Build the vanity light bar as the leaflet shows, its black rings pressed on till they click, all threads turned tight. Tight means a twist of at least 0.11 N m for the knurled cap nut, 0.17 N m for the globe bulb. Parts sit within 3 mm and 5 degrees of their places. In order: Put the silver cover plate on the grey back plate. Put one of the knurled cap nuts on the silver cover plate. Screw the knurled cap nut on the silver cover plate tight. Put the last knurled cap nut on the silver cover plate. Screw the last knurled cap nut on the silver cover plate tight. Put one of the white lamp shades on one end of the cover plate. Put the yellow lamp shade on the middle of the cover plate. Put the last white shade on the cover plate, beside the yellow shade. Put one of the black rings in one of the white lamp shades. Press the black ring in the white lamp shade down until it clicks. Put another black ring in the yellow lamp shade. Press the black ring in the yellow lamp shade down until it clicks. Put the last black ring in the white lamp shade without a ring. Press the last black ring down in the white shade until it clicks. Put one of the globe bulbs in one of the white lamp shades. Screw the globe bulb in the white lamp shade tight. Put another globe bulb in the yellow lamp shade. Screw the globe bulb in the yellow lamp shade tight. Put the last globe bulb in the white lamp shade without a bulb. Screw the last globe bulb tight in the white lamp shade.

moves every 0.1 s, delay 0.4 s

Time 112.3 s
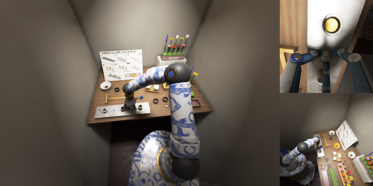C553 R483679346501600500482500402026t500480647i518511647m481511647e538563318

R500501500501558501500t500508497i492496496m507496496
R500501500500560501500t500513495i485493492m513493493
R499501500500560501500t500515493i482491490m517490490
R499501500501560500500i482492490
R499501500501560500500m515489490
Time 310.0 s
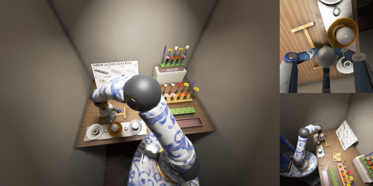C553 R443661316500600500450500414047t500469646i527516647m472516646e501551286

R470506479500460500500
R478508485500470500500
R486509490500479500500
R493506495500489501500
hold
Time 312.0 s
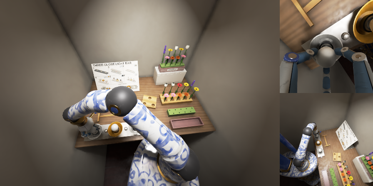C552 R419671299500600500553500415047t500468646i527515646m473516646e487565288

R501503500500558501500
R501503500500558500500
R501503500500558500500i489495496m510493497e493499482
R501503500500558500500
R501502500500558500500
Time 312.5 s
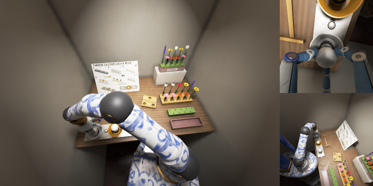C552 R418671299500600500460500408047t500468646i527515646m473516646e484563281

R501502500500558500500
R501502500500558500500
R501502500501558500500
R501502500501558500500e493503481
R501502500500558501500
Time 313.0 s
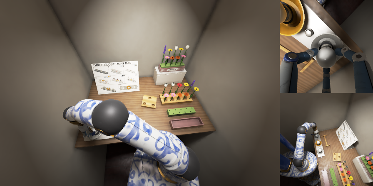C552 R419671299500600499401500487047t500469646i527516646m473516646e481563273

R501502500500557501500
R501502500500557500500
R501502500500557500500
R501502500500557500500e493506483
R501502500500557500500
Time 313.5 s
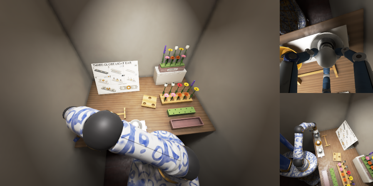C552 R419671299500600500430500572047t500469646i528516646m473516646e479564266

R501502500500558500500
R501502500501558501500
R501502500501557500500
R501502500500554500500t500506498i491496497m506495498
R501502500500542500500t500502499i497499499m502498499
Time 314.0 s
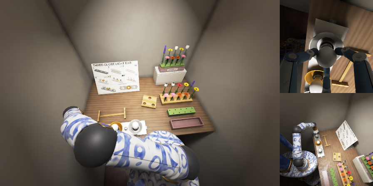C552 R419672299501600499535500594047t500469646i528515646m473516646e475567257

R501501500500526500500t500499500i501500500m500501500e497505491
R500501500500506500500i501501500m499501500
R500501500500487500500t500499500i501502500m498501500
R500501501500466500500t500498500i502502500m498501500
R501501501500450500500t500497500i503502500m497502500
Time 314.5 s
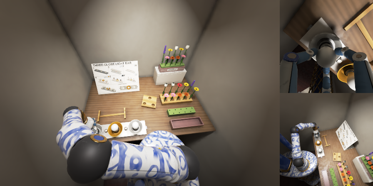C553 R419672298500600500595500532048t500467646i529515646m473516646e473570251

R500501500500442500500t500497500
R500501500500441500500m497501500
R500501500500441500500m498501500e505494512
R500500500500441500500
R500501500500441499500i500501500
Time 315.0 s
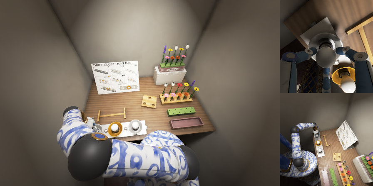C552 R419672299500600500568500573055t500464646i532518646m470518646e474568256

R500501500500441499500
R500501500500441500500
R501501500500441500500
R501501500500441499500
R500501500500441499500e505498514
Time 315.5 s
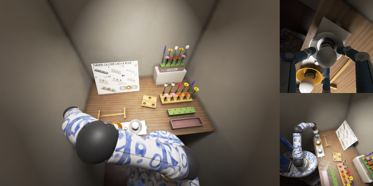C552 R419672299501600500470500595059t500462646i532518646m468519646e477565263

R499501500499442499500
R500501500499442499500
R500501500500441500500
R500501500500441500500
R501501500500441499500e505500514
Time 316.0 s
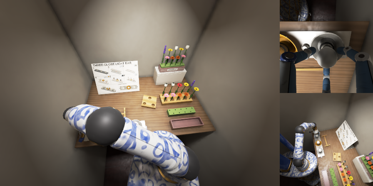C553 R419672299500600500405500530059t500462646i532519646m468519646e480563270

R501502500500441499500
R500502499500441499500
R500501500499441499500
R500501500499442500500
R500501500500445500500t500502500i498499500m502499500e506502513
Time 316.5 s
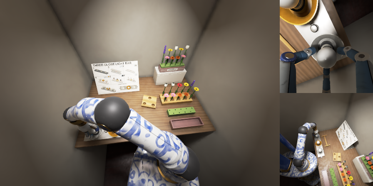C553 R419672299501600500434500424059t500462646i532519646m468519646e483563280

R500501500500459500500t500504500i496498500m504498500
R500501500500476500500t500504500
R501501500500489500500t500504500i496498500m503498500
R501501500t500504500i497498500m503498500
Rt500504500i497498500m499500500
